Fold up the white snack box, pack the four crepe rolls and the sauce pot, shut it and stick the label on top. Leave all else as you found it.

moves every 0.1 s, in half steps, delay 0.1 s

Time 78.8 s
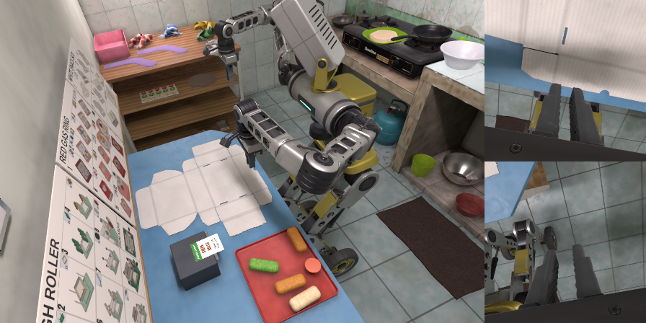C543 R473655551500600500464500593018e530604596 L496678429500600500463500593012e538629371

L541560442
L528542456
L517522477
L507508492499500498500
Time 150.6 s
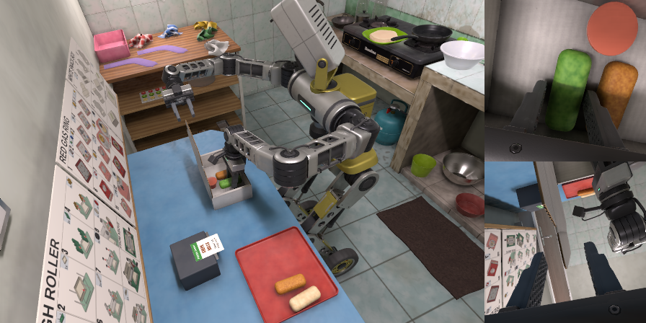C543 R436648473534535413593500536043e471644567 L472703442484598493463501593042e520634387

L500468500
L499438498
L501418497
L502414492
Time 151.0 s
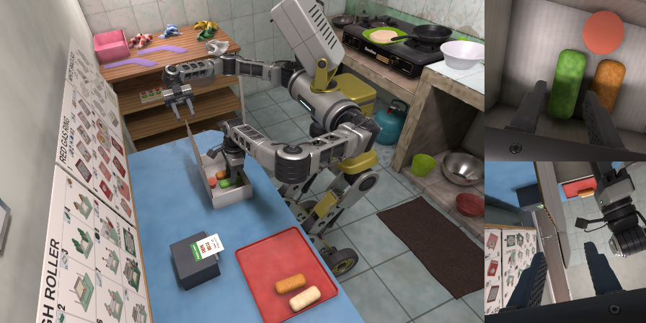C543 R436648473534535413593500536043e471644567 L472689442484598493463500593042e522628387

L509438467
L516468438502500499504e544484457
L522486409
L529492392
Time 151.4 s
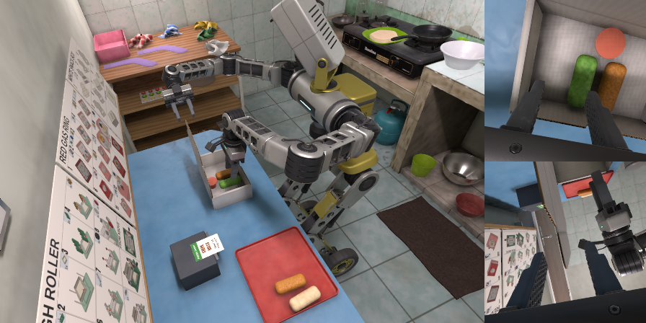C543 R436648473534535413593500536043e471644567 L476682426484599494463500593046e531625378

L533496383
L534498382498500501503
L541498382
L548500386e597514457
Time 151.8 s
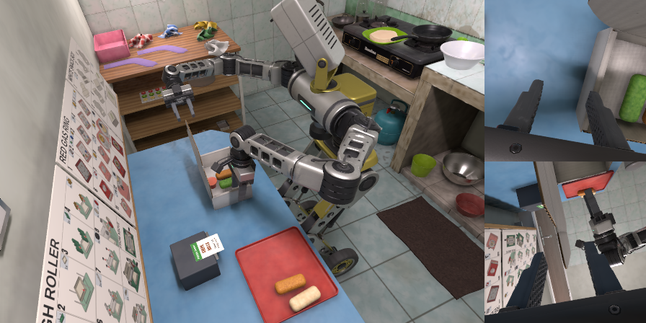C543 R436648473534535413593500536043e471644567 L485682400483598494463500593049e551629364

L556502392
L564504397499498498500
L569506399
L572506400
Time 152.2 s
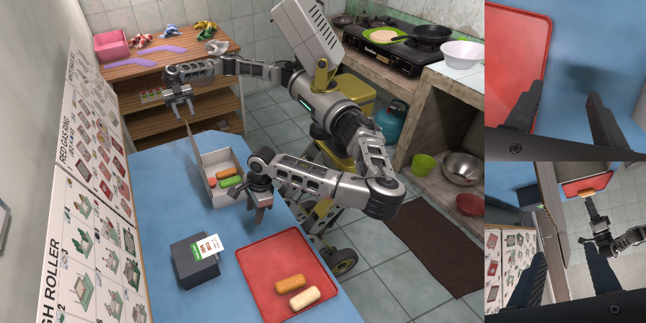C543 R436648473534535413593500536043e471644567 L497683380484598494463500593049e573634358

L575506400
L573506401
L573506401
L570506405
